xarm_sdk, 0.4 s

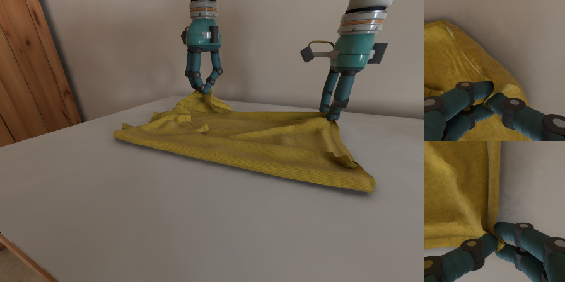R 607 -51 838, 5 0 -100, 100 -1 5, 0, tips 0 -5 141, 12 8 144, -12 8 144. L 597 240 877, 5 0 -100, 90 -44 4, 0, tips 0 3 141, 12 -7 145, -12 -6 145. Base. Head 24 26. Camera 180 37 947, 82 37 -44, 41 -91 0
right.set_servo_cartesian([606.6, -50.9, 838.1, 177.4, -0.1, 89.4])
right.set_gripper_position(0)
right.move_thumb(0.0, -4.9, 140.7)
right.move_index(11.5, 7.5, 144.2)
right.move_middle(-11.5, 7.7, 144.5)
left.set_servo_cartesian([597.3, 240.3, 877.1, 177.5, -1.5, 64.1])
left.set_gripper_position(0)
left.move_thumb(0.0, 2.7, 140.8)
left.move_index(11.5, -7.5, 144.8)
left.move_middle(-11.5, -6.4, 144.7)
base.move(0.0, 0.0, 0.0)
head.move(24.0, 25.8)

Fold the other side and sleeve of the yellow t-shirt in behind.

right.set_servo_cartesian([598.2, -51.9, 846.5, 175.6, -0.1, 89.4])
right.move_thumb(0.0, 13.8, 129.5)
right.move_index(11.5, -10.5, 135.0)
right.move_middle(-11.5, -10.9, 135.0)
left.set_servo_cartesian([585.1, 243.2, 891.4, 175.8, -2.8, 60.6])
left.move_thumb(0.0, -16.4, 128.7)
left.move_index(11.5, 12.3, 134.7)
left.move_middle(-11.5, 11.9, 135.0)
